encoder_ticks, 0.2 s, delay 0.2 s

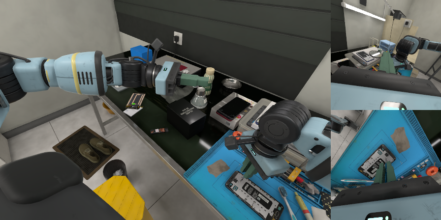R joints 111 16 -85 89 81 -92 -62, 515 -29 75, 0 1 -100, 71 71 0, 7. L joints 122 64 -99 105 13 29 74, 564 161 288, 34 -94 0, -94 -34 0, 0. Torso joints 359. Base. Camera 201 46 508, 63 41 -66, 55 -84 0
3308,2231,1080,3064,2970,1006,1338,7,3433,2773,921,3248,2196,2380,2887,0,359,0,0,2048

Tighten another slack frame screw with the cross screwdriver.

3327,2241,1057,3073,2988,1027,755,5,3435,2773,921,3249,2196,2380,2889,0,358,0,0,2048
